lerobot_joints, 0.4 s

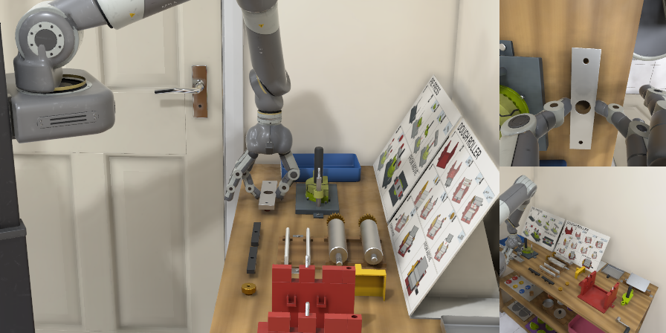R joints 20 64 37 102 -73 44 -109, 580 89 833, -1 0 -100, -88 47 1, 32, tips 0 -28 175, 30 95 176, 0 27 177, -30 95 176. Torso joints 886. Base. Camera -260 -1647 1551, 39 86 -32, 91 -41 0
{"j1.pos": 19.5, "j2.pos": 64.3, "j3.pos": 36.7, "j4.pos": 101.5, "j5.pos": -73.0, "j6.pos": 44.0, "j7.pos": -108.7, "grip.pos": 21, "thumb_x.pos": 0.0, "thumb_y.pos": -28.4, "thumb_z.pos": 175.2, "index_x.pos": 30.3, "index_y.pos": 95.3, "index_z.pos": 175.8, "middle_x.pos": 0.0, "middle_y.pos": 26.5, "middle_z.pos": 177.3, "ring_x.pos": -30.3, "ring_y.pos": 95.1, "ring_z.pos": 176.0, "t1.pos": 886.2, "forward.pos": 0.0, "left.pos": 0.0, "turn_left.pos": 0.0}

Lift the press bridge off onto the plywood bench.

{"j1.pos": 19.4, "j2.pos": 64.3, "j3.pos": 36.7, "j4.pos": 101.5, "j5.pos": -73.1, "j6.pos": 43.9, "j7.pos": -108.4, "grip.pos": 25, "thumb_x.pos": 0.0, "thumb_y.pos": -32.4, "thumb_z.pos": 175.6, "index_x.pos": 30.3, "index_y.pos": 95.0, "index_z.pos": 175.9, "middle_x.pos": 0.0, "middle_y.pos": 30.7, "middle_z.pos": 177.7, "ring_x.pos": -30.3, "ring_y.pos": 94.9, "ring_z.pos": 176.1, "t1.pos": 886.2, "forward.pos": 0.2, "left.pos": 0.0, "turn_left.pos": 0.0}
